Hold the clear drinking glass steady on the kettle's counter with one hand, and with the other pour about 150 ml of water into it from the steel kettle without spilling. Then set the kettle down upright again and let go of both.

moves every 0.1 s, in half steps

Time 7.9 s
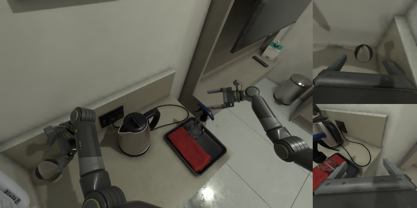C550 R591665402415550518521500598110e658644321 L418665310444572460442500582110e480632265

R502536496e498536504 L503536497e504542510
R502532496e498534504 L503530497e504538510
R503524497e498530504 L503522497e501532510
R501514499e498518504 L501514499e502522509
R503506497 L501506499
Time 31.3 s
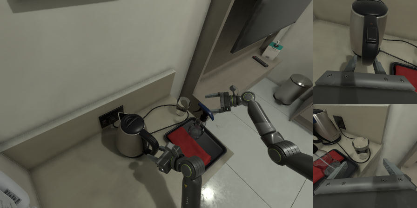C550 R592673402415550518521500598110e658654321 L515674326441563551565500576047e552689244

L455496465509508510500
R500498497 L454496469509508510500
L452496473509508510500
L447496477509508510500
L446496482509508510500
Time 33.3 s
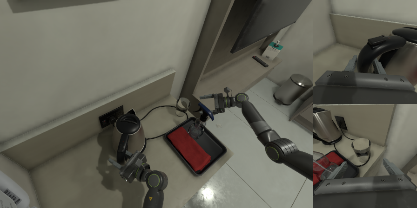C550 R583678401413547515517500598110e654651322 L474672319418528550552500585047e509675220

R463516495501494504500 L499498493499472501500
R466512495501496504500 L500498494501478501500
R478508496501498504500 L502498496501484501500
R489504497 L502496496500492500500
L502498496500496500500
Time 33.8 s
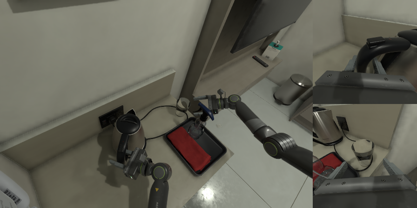C550 R576681401411544513514500599110e649645325 L474672318411528537538500592047e517681229

hold
R502498496
hold
R502498496500500500497
R496498496 L503496497500498500500
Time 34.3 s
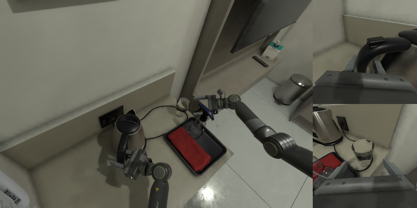C550 R576681401411544513515500599110e648645325 L474672318411528536537500593047e517681229

R489498494500502500495 L503496495500494500500
R481500493501508501500 L503498492500488500500
R473506494501512501500 L503500489500484500500
R468508497500514500500 L506498486500482500500
R465508500500514500500 L505498485500482500500
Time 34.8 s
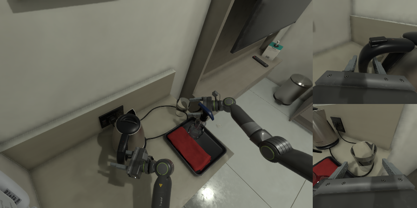C550 R569683401413544520522500597105e644648322 L474672316407528525526500596047e521683234

R464508502500516500500 L505498485500482500500
R467508505500516500500 L506498486500482500500
R470508505500516500500 L505498490500486500500
R474506507500516500500 L503498495501492501500
R480502505501512501500 L503498495
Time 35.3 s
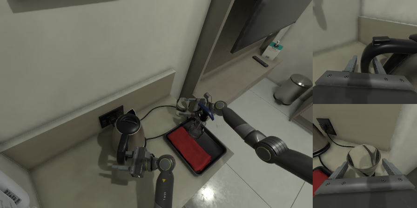C550 R560686403417544533537500593105e637646320 L475672313405528512513500599047e525685239

R490500501501506501500 L503498497500498500500
R497500497
hold
hold
R503496495500500500469 L500498497500500500460
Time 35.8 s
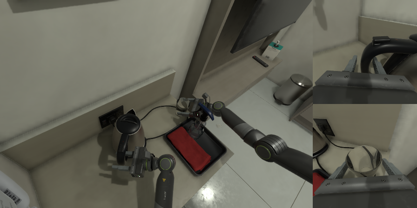C550 R558686404417544535539500592105e635644321 L475672313405528512512500599047e525685239

L500498497500500500460
L501498499500500500460
L503498497500500500460
L503498497500500500471
hold
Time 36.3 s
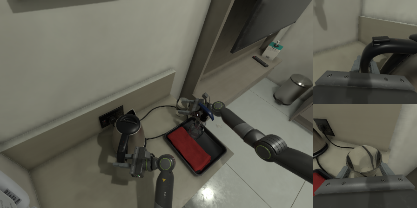C550 R558686404417544535539500592078e635644321 L475672313405528512512500599024e525685239

hold
L501496499501500501500
R503498495 L501494499504500502500
L501490499510500502500
L501486499515498502500
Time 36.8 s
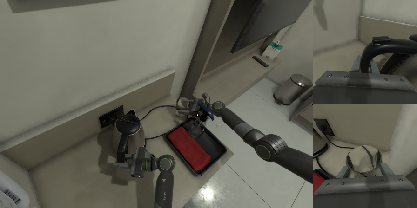C550 R557686404417544535539500592078e635643321 L475672313405527512512499599024e525685239

L503478500520498504500
L504470502521500503500
L506462500
L504456499516500499500
L504462499
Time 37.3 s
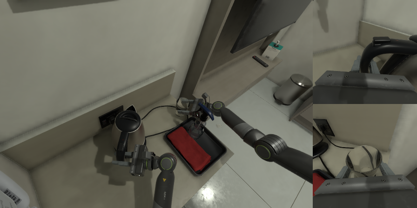C550 R557686404417544535539500592078e635643321 L475666313404525513512493599024e523684240

L503474500
hold
L504490499
L504492499511500501500
L504492499513500499500
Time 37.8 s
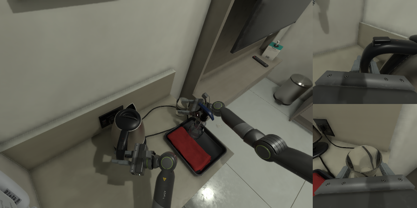C550 R557686404417544535539500592078e635643321 L475664313404525513511491599024e522683241

L504494499513500499500
hold
hold
L503492497511500498500
hold
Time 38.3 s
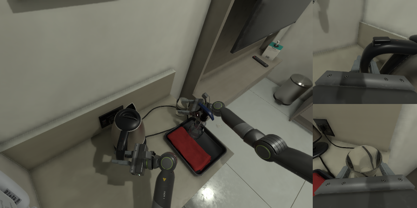C550 R557686404417544535539500592078e635643321 L475663313404525514511489599024e522683241

L504492502
L504492504508502500500
L505490512507506502500
L506488519504510502500
L507486529501516501500
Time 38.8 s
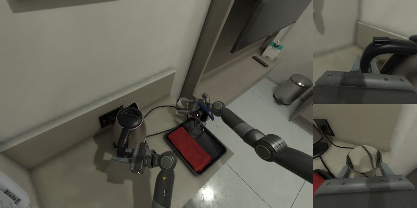C550 R557686404417544535539500592078e635643321 L475663316405525517516492598024e522683242

L505484539501520501500
L506484546500522503500
R505500493 L507484550497524503500
L510482553497526503500
L513482556499526501500
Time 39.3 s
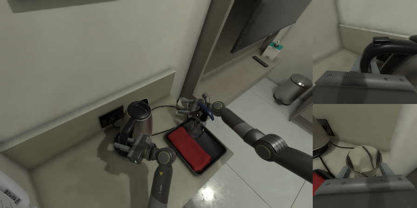C550 R557686404417543535539500592078e635643321 L476660331411524538540505592024e519682245

L514484557499528501500
L517484560500528503500
L518484562500528503500
L521484565501528501500
L523484565501528501500
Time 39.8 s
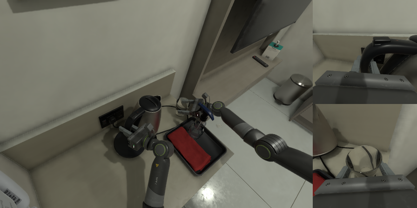C550 R557686404417543535539500592078e635643321 L480658349423523559563515576024e516680251

L526484565501528501500
L529484565501528501500
L531484564501528501500
L533484564501530501500
L535484566500530503500
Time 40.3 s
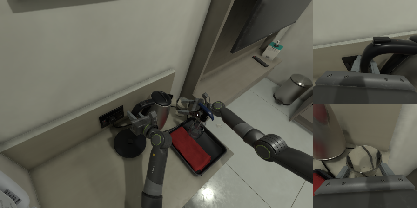C550 R557686404417543535539500592078e635643321 L487656366438522575578523557024e515677260

L534482558500524503500
L529478547498520504500
L525472531498514507500
L522464515497504511500
L521462508492500510500
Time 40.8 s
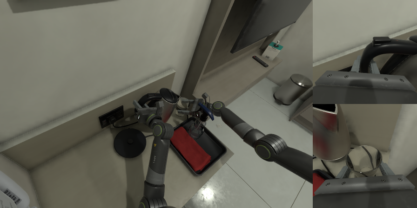C550 R557686404417543535539500592078e635643321 L494650378447521582581540542024e517675269

R506500492 L521462505493500507500
L522464507495500510500
L524466508495498512500
L525468507495498512500
L525468507495500512500
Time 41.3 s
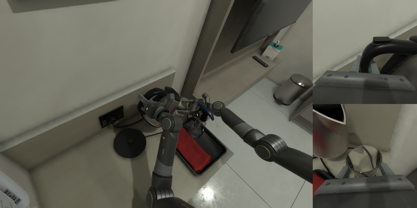C550 R557686404417543535539500592078e635643321 L499642380443520580574556538024e524675277

L524472508495500512500
L524474508495500512500
L522478507494500511500
L518480505494502508500
L517482504495500507500
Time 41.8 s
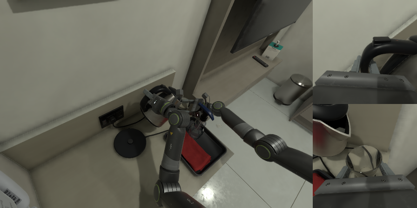C550 R557686404417543535539500592078e635643321 L504637383440518578563571532024e531674283

L518484505497500508500
L519486507497500508500
L518486505495500507500
L515486502497500505500
L515488502498502504500
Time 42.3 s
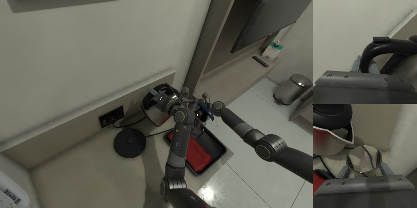C550 R557686404417543535539500592078e635643321 L508635385438516577555579528024e537673287

L513490502497502505500
L513488502498500507500
L513488502500500506500
L511490501499500501500
L507492499499500501500
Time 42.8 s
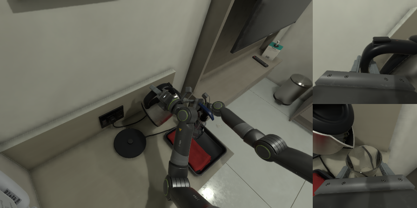C550 R557686404417543535539500592078e635643321 L510634386438515577550583524024e540673288

hold
hold
hold
hold
hold
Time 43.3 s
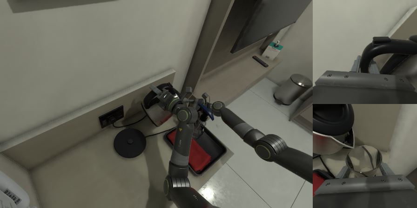C550 R557686404417543535539500592078e635643321 L510634386438514577549584524024e540673288

L506494497
hold
hold
hold
hold
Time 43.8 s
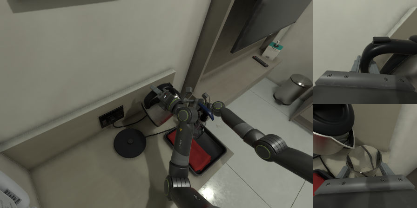C550 R557686404417543535539500592078e635643321 L511634386438514577549584524024e541673288

hold
hold
hold
hold
hold
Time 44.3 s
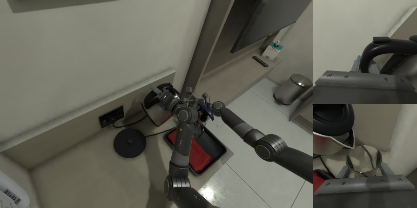C550 R558686404417543535539500592078e635643321 L511634386438514577549584524024e541673288

hold
hold
hold
hold
hold
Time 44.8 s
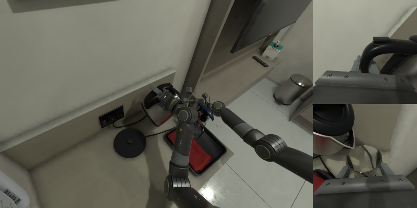C550 R558686405417543535539500592078e635643321 L511634386438514577549584524024e541673288

hold
hold
hold
hold
hold
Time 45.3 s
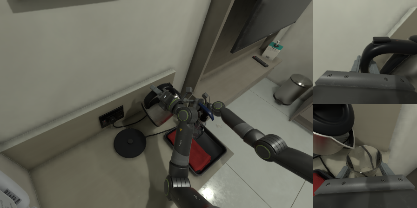C550 R558686405417543535539500592078e635643321 L511634386438514577549584524024e541673288

hold
hold
hold
hold
hold
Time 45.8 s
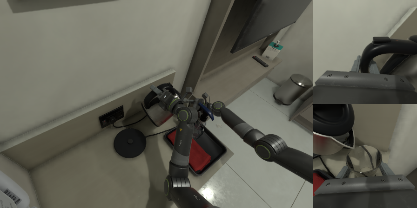C550 R558686405417543535539500592078e635643321 L511634386438514577549584524024e541673288

hold
hold
hold
hold
hold
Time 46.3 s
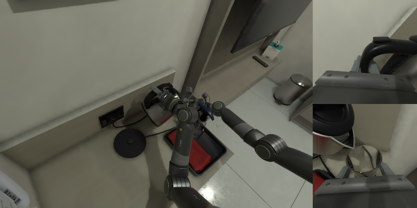C550 R558686405417543535539500592078e635643321 L511634386438514577549584524024e541673288

hold
hold
hold
hold
hold
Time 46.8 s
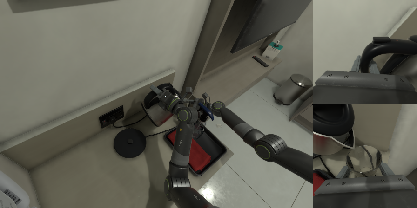C550 R558686405417543535539500592078e635643321 L511634386438514577549584524024e541673288

hold
hold
hold
hold
hold
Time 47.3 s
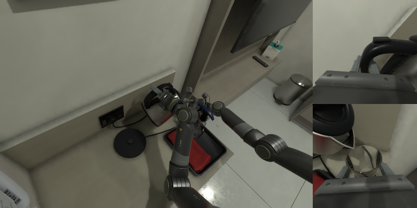C550 R558686405417543535539500592078e635644321 L511634386438514577549584524024e541673288

hold
hold
hold
hold
hold
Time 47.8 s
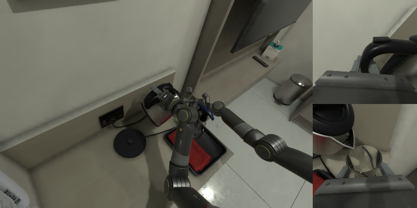C550 R558686405417543535539500592078e635643321 L511634386438514577549584524024e541673288

hold
hold
hold
hold
hold
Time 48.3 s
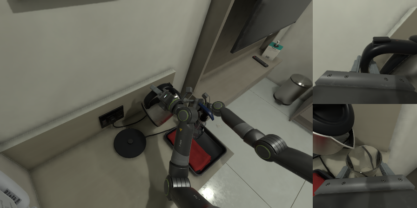C550 R558686405417543535539500592078e635643321 L511634386438514577549584524024e541673288

hold
hold
hold
hold
hold
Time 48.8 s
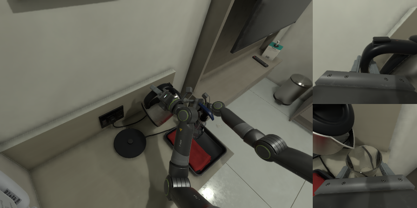C550 R558686405417543535539500592078e635643321 L511634386438514577549584524024e541673288

hold
hold
hold
hold
hold
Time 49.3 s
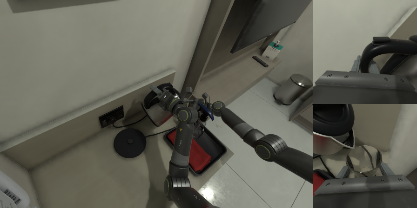C550 R558686405417543535539500592078e635643321 L511634386438514577549584524024e541673288

hold
hold
hold
hold
hold
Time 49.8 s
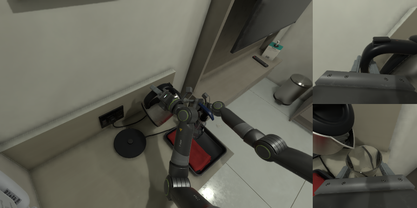C550 R558686405417543535539500592078e635643321 L511634386438514577549584524024e541673288

L510488499500500500500
L517484504498500504500
L518482505498500504500
L514480504498500504500
L513478502498500507500
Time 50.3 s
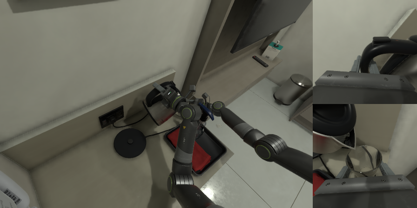C550 R558686405417543535539500592078e635643321 L514631388437513576544587522024e544672290

L515482502498500507500
L515482502497500505500
L513480502497500505500
L513484502498500504500
L510488502500500503500
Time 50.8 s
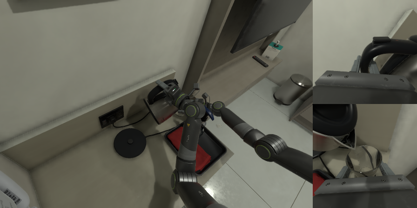C550 R558686405417543535539500592078e635643321 L517628389436512576538590519024e547671293

L507490499
L506490497501500501500
L504490499500500503500
L504492499
hold
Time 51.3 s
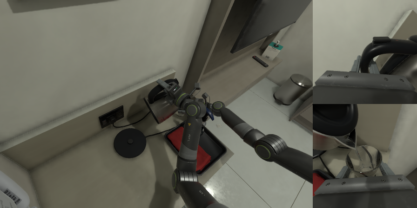C550 R558686405417543535539500592078e635644321 L517628390436511576537591518024e548670293

L506490497500500500500
hold
hold
L504492499500500500500
hold
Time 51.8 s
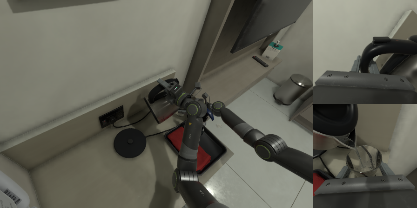C550 R558686405417543535539500592078e635643321 L518627390435511576536592518024e549670294

L506492497501500501500
L506492497
L504492499500500500500
hold
L503492497
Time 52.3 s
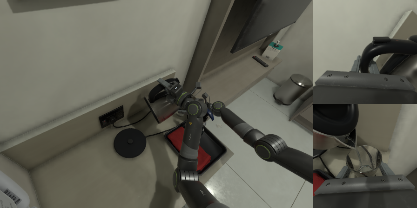C550 R558686405417543535539500592078e635643321 L518627390435510576535592517024e549670294

hold
hold
L504492496500500500500
hold
L503494497
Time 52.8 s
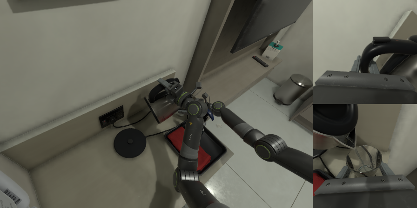C550 R558686405417543535539500592078e635643321 L518627390435511575535592517024e549670294

hold
L503494497
L507490499500500503500
L511486501498500504500
L513484502497500505500
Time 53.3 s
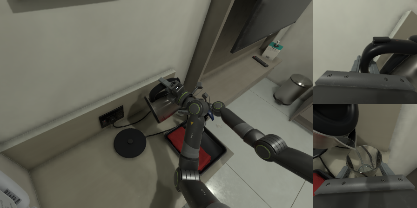C550 R558686405417543535539500592078e635644321 L519626390435510575533593516024e550670295

L513486502498502504500
L508488500500502503500
L507490499500500503500
L507490499
L507492499499500501500
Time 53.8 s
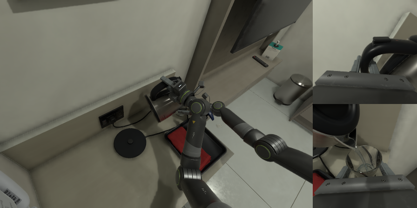C550 R558686405417543535539500592078e635643321 L521624391435509576530594515024e552669296

L504490499499500501500
L504492499500500503500
L504492499
L506492497
L506490497499500501500
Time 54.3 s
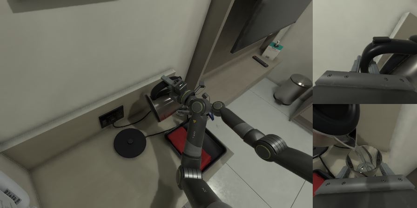C550 R558686405417543535539500592078e635643321 L521624392435509575529595514024e553668296

hold
L504492499
L506492497501500501500
hold
L503494497
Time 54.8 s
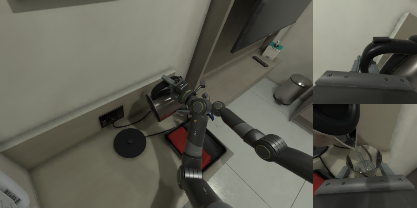C550 R558686405417543535539500592078e635643321 L522623392435508575528595514024e553668296

hold
hold
L503494497
hold
hold
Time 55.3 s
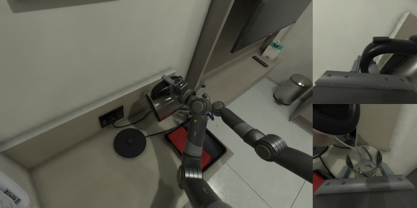C550 R558686405417543535539500592078e635643321 L522623392435508575528595514024e553668296

hold
L499498496501500499500
L495502494502500496500
L488506489503500492500
L482512486508500488500
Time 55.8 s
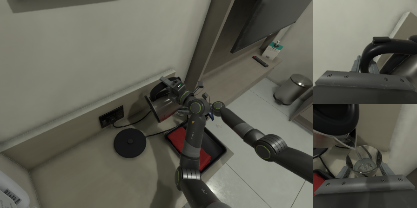C550 R558686405417543535539500592078e635643321 L520625391435510576533593516024e551669295

L478518485508500485500
L477522483507500483500
L477518483509500484500
L478520485509500484500
L479516486509500484500
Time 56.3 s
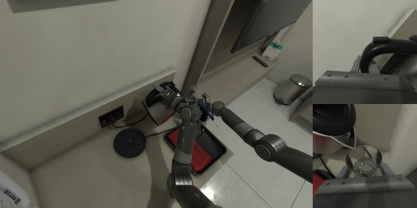C550 R558686405417543535539500592078e635643321 L513633387438514577547585523024e543672290

L479512486508498482500
L478508485510498481500
L477508483511500479500
L474508483511500479500
L474508483513500478500
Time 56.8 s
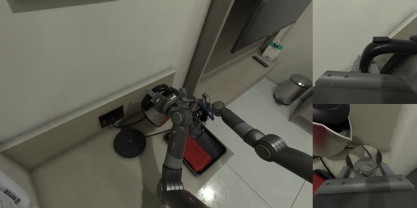C550 R558686405417543535539500592078e635643321 L505637383440518578562572531024e533674285

L477514483513500475500
L478516485513500475500
L478518485513500475500
L478520485513500475500
L478524485513498475500
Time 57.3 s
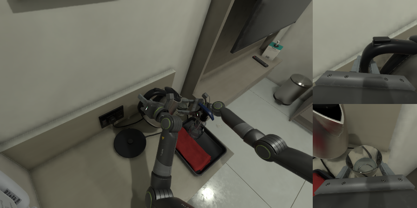C550 R558686404417543535539500592078e635643321 L498644380445522580576553538024e523674277

L478524485513498475500
L482528486513500472500
L484528485514500474500
L481530479513498475500
L479526471513494475500
